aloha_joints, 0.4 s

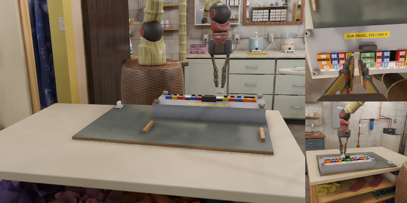R joints -20 16 35 81 1 47 42, 596 210 148, 1 2 -100, -39 -92 -2, 11. Torso joints 277. Camera 1852 -234 410, -96 12 -25, 13 99 -3
[-0.348, 0.273, 0.609, 1.421, 0.017, 0.822, 0.739, 0.08, 0.277]

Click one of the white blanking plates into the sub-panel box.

[-0.346, 0.271, 0.610, 1.424, 0.017, 0.820, 0.737, 0.00, 0.277]
